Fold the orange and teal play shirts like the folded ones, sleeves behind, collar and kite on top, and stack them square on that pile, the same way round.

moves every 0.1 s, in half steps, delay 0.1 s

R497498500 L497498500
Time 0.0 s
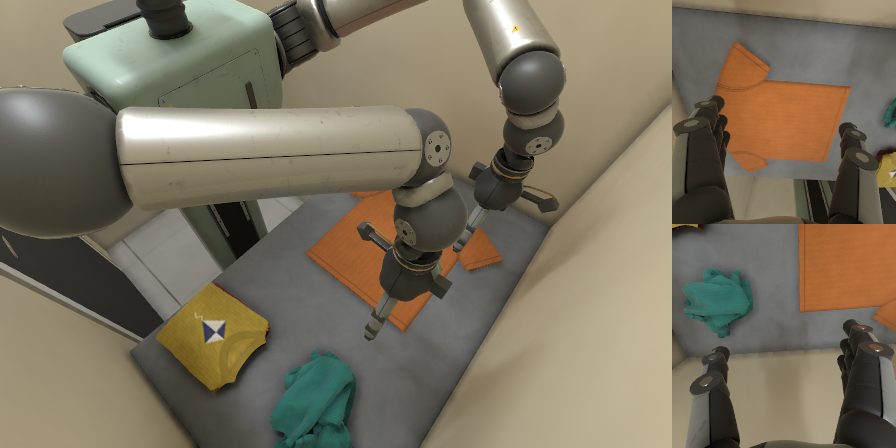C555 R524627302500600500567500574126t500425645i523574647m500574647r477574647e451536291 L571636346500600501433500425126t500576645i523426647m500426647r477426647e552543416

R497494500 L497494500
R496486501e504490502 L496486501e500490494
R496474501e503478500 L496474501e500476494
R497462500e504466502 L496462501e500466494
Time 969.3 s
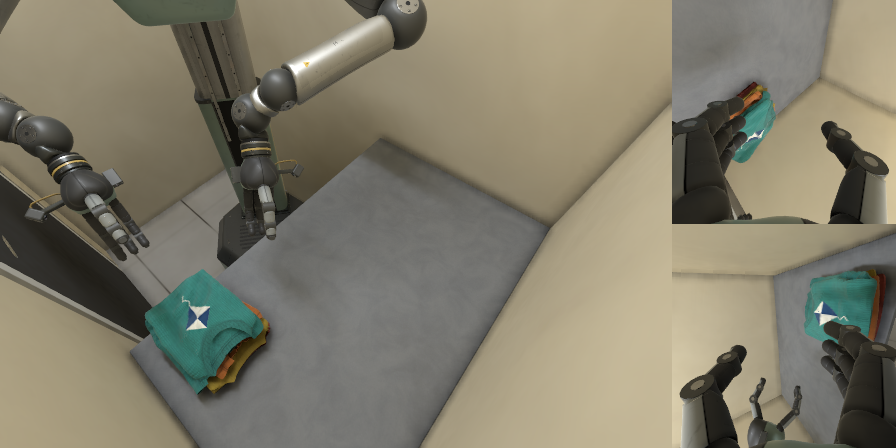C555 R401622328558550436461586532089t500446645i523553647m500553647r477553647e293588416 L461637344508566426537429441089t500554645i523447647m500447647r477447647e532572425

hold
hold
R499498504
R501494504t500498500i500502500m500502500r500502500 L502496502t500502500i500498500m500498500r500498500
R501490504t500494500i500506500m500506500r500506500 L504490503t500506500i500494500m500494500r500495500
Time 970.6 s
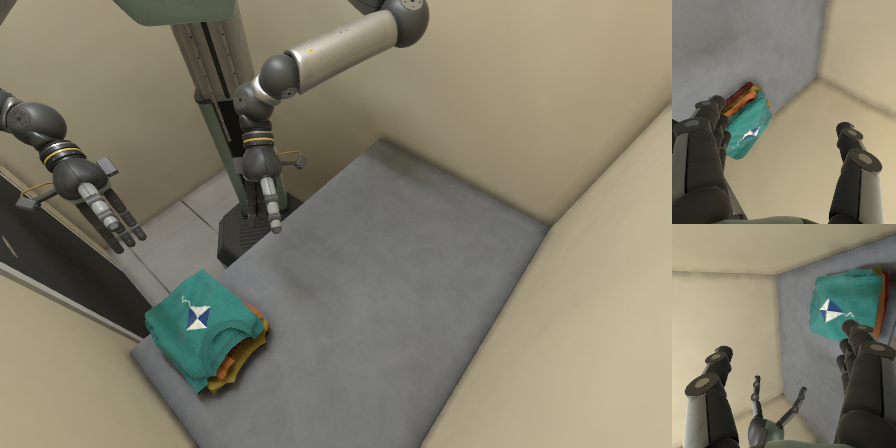C555 R402615330558550436461586532126t500427646i523573647m500574647r477573647e292586414 L464631345508566426538429441126t500574646i523426647m500426647r477426647e534572428

R501482504 L505484505
R501484504 L506484503
R501488504 L504490503
hold
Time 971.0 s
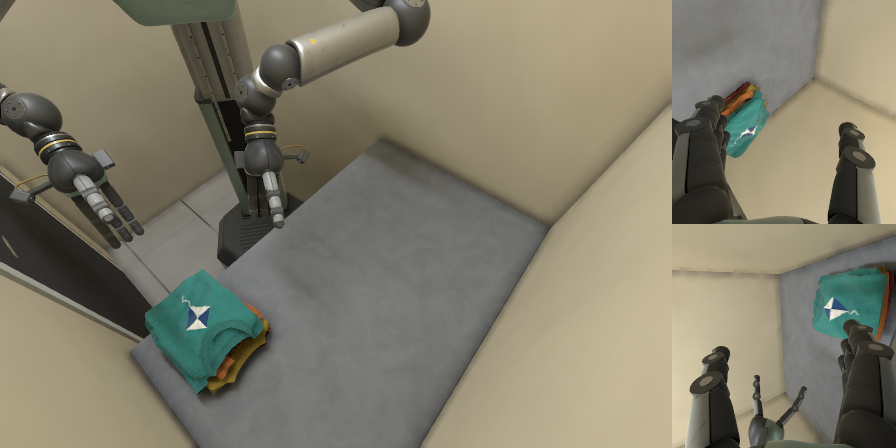C555 R402612330558550436461586532126t500425645i523574647m500575647r477574647e292584413 L465628345508566426538429441126t500576645i523426647m500426647r477426647e534572428

hold
hold
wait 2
L498498502
hold
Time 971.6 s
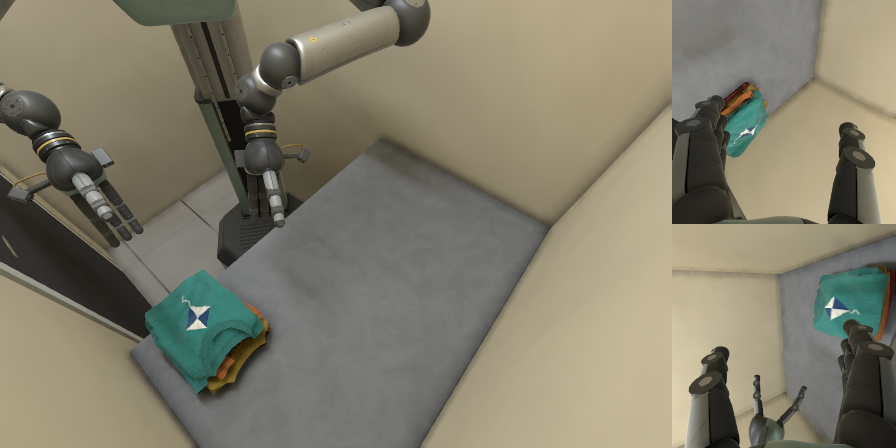C555 R403611330558550436461586532126t500424645i523574647m500575647r477574647e292584413 L466627345508566426538429441126t500576645i523426647m500426647r477426647e534572428

hold
hold
hold
hold
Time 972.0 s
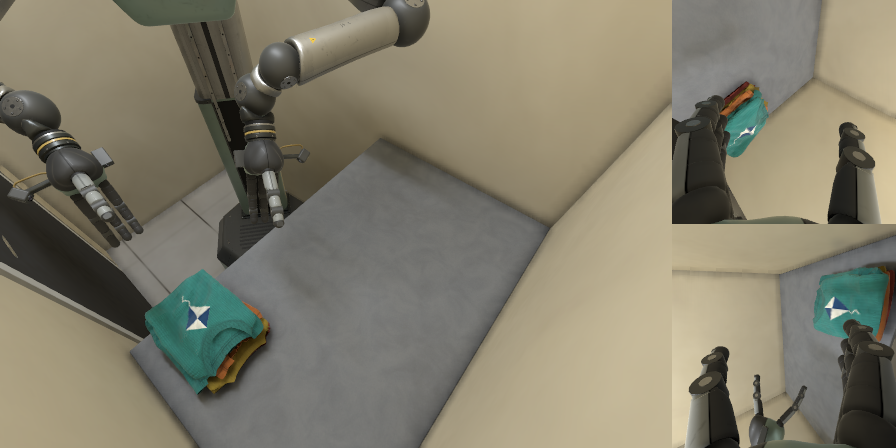C555 R403611330558550436461586532126t500424645i523574647m500575647r477574647e292584413 L465627345508566426538429441126t500576645i523426647m500426647r477426647e534572428

hold
hold
hold
hold
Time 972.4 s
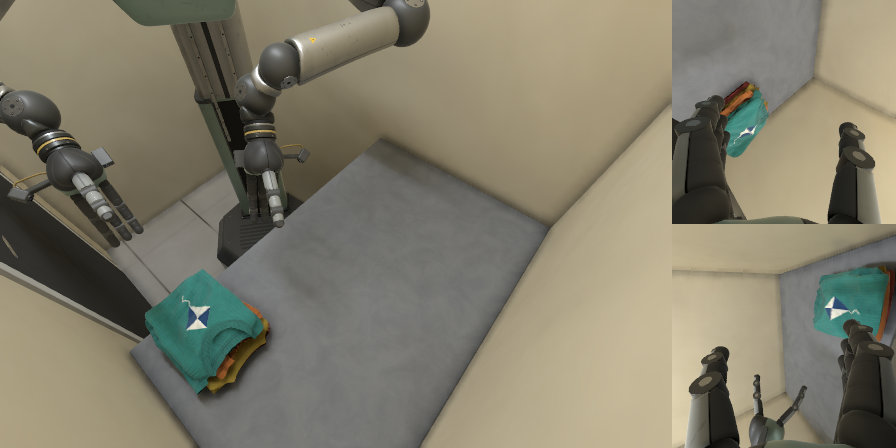C555 R403611330558550436461586532126t500424645i523574647m500575647r477574647e292584413 L465627345508566426538429441126t500576645i523426647m500426647r477426647e534572428

done
